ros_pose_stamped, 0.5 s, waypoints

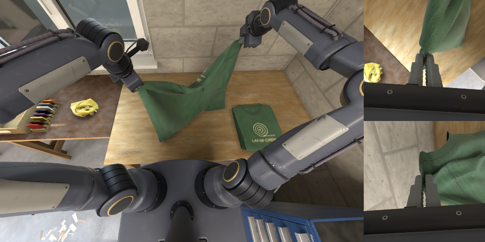R 641 -301 1238, 67 0 -74, -74 0 -67, 4. L 407 155 1211, 36 0 -93, -75 -59 -29, 4. Base. Head -2 61. Camera 38 -3 1584, 48 -2 -87, -4 -100 0
right_pose: {position: {x: 0.6408, y: -0.3008, z: 1.2376}, orientation: {x: -0.659, y: 0.661, z: -0.254, w: 0.254}}
right_gripper: {position: 0.0037}
left_pose: {position: {x: 0.4068, y: 0.1548, z: 1.2114}, orientation: {x: -0.876, y: 0.446, z: -0.164, w: 0.084}}
left_gripper: {position: 0.0043}
base: {forward: 0.0000, left: 0.0000, turn_left: 0.000}
head: {pan: -0.042, tilt: 1.064}

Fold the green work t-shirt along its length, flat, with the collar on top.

right_pose: {position: {x: 0.6490, y: -0.3015, z: 1.2551}, orientation: {x: -0.650, y: 0.652, z: -0.276, w: 0.277}}
right_gripper: {position: 0.0049}
left_pose: {position: {x: 0.4674, y: 0.2169, z: 1.2608}, orientation: {x: -0.794, y: 0.549, z: -0.214, w: 0.146}}
left_gripper: {position: 0.0000}
base: {forward: 0.0000, left: 0.0001, turn_left: 0.001}
head: {pan: -0.044, tilt: 1.063}
